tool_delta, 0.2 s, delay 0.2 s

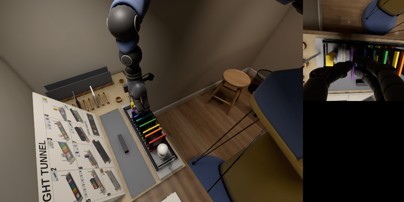R -54 531 385, 5 99 -9, 50 -10 -86, 0, tips 0 -12 176, 15 11 178, -15 10 178. Base. Camera 663, 1 78 62, 100 -1 0

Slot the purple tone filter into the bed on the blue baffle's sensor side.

R500499505500500500499t500517492i500486494m500485493 B500500500
